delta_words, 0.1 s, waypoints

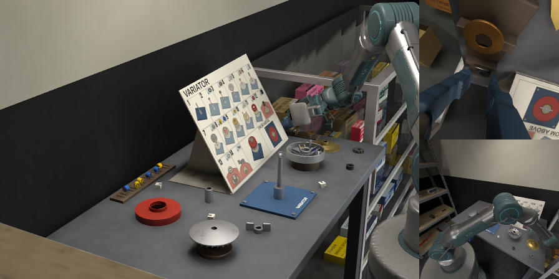R 226 690 1799, -72 60 35, -43 0 -90, 34. Base. Camera 719, 0 38 93, 100 1 0

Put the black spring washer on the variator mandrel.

R down 8 tipaway 0 B500500500
